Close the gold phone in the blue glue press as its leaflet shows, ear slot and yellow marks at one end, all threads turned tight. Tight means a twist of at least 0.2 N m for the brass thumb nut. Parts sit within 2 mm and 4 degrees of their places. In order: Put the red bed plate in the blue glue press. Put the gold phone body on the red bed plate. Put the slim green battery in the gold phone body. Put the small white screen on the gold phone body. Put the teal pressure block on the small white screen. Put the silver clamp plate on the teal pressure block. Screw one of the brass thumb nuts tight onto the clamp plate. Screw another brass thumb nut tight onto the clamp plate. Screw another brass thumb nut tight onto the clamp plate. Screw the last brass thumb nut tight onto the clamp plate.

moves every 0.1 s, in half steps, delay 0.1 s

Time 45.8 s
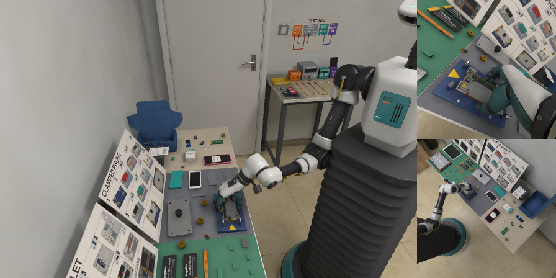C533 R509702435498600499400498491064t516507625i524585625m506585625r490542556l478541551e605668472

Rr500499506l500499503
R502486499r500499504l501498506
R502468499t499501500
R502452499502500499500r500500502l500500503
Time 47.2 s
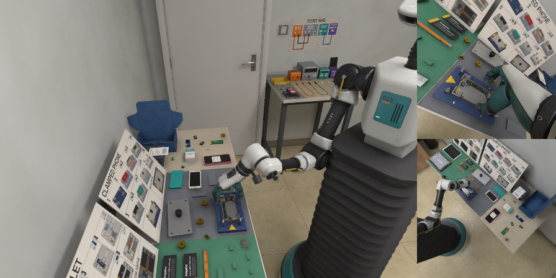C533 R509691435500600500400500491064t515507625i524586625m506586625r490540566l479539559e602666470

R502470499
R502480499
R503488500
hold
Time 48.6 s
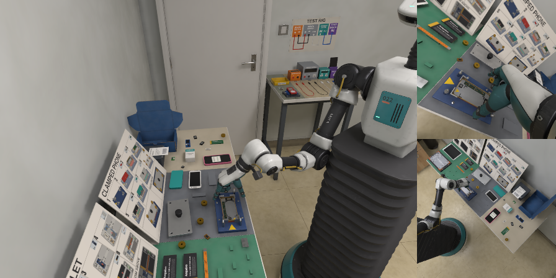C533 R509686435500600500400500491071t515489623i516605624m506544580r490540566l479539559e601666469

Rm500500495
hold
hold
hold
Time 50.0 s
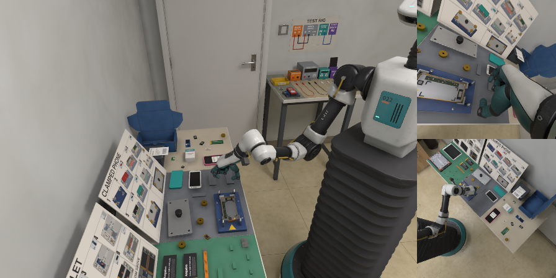C533 R507685462500600500403500524029t516516607i516578609m506544574r490540566l479539559e598667489

R493510613502540499500t500502499i500499498m501500500r500501500l500499500
R493510613502540499500t500503499i501496495m500500499r500500499l500500499
R493508616503542500500t500504499i500496497m500500497r500500497l501500497
R495508615501542502500t501505499i501495498
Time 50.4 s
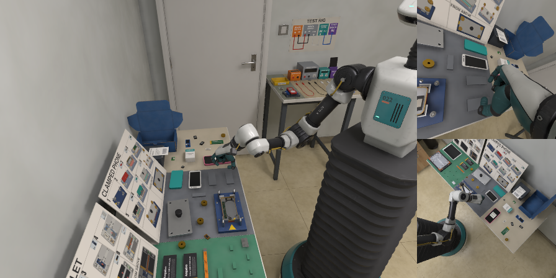C533 R505688484501600499413501549026t516520606i516576609m506544573r490541565l478539559e596663508

R495508612500540500500t500496501i500501499m500500502r500500502l500500502
R494508610500540500500r500500502l500500502
R492508611502540499500r500500502l500500502
R493508613503542500500m500500501r500500502
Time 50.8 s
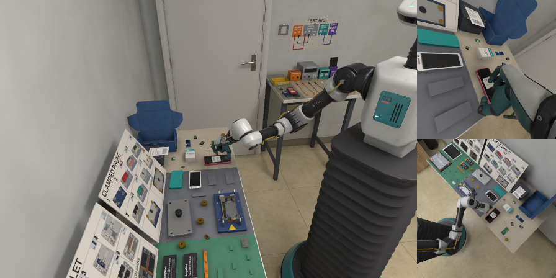C533 R504691509500600499432501574027t516518607i516576607m506544574r490540565l478539559e593651530

R493508613501540502500
R493508613500540500500r500500501
R493508613500540500500
R495508615502542499500
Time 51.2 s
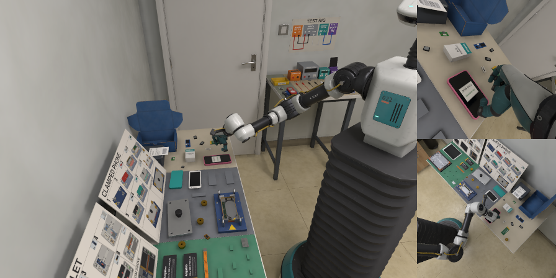C533 R502693529500600499452501588028t516517607i516576607m506544574r490540566l478539559e591643539

R495508612502540499500
R494506607501538502500
R493506603501538502500
R496508588502532499500
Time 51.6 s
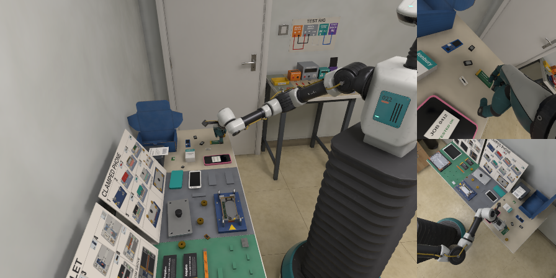C533 R501695554500600499481501598028t516517607i516576607m506544574r490540566l478539559e586635542

R497508568502526499500
R500512540503514500500
R501514517501508502500
R503510503
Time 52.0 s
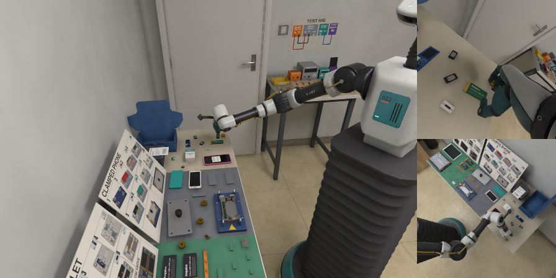C533 R500697566501600499496501600028t516517607i516576607m506544574r490540566l478539559e582636538

hold
hold
hold
hold
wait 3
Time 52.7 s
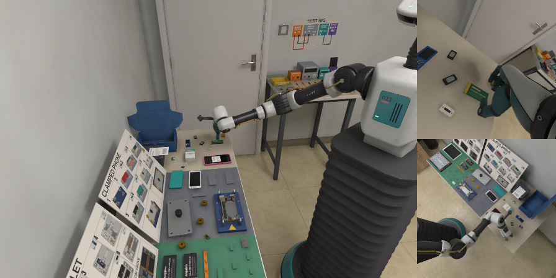C533 R500699567500600500497500600028t516517607i516576607m506544574r490540566l478539559e582637537

hold
hold
R503496497
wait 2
R503510495500498500500
R504524492
R504536492501498502500
R502534496
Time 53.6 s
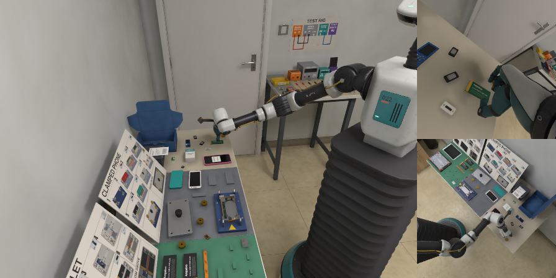C533 R500704566500600500496500600028t516517607i516576607m506544574r490540566l478539559e582640534

R503528497
R502520499
R502512499
R502508499
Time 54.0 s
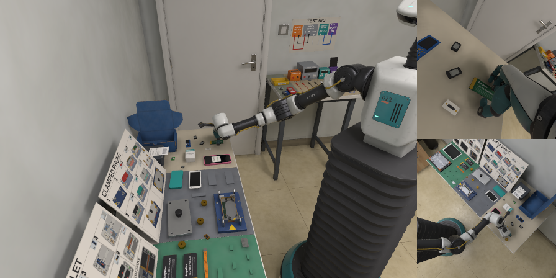C533 R500709566500600500496500600028t516517607i516576607m506544574r490540566l478539559e581642531

R503504497
hold
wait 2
Rt501505500i501495501
hold
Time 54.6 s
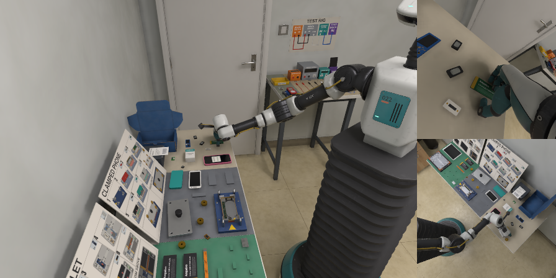C533 R500710566500600500496500600028t516517607i516576607m506544574r490540566l478539559e581643529

Ri500495500
Rt500502500i500494500
Rt500502500
Ri501495500
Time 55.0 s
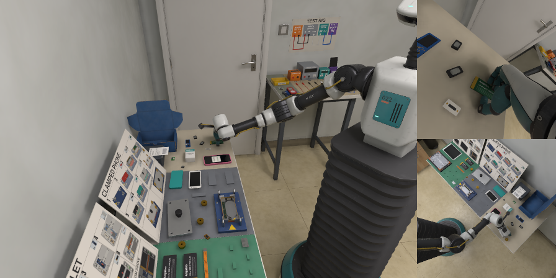C533 R500710566500600500496500600020t517522607i517569608m506544574r490540566l478539559e581643529

Rt500502500i500499500
Rt500501499i501497498m500500499r500500499
Rt500503498i501496497m500500497r500500497l501500498
Ri501495498
Rt500504498i501494498m500500497r500500497l501500497
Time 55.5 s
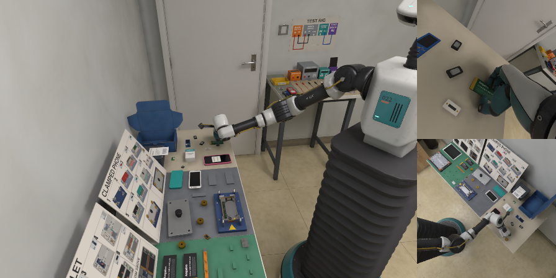C533 R500710566500600500496500600018t517523607i518567608m506544573r490540565l479539559e581643529

Rm500500497r500500497
Rt500503499m500500497r500500497l500500498
Rm500500497r500500497l500500498
hold
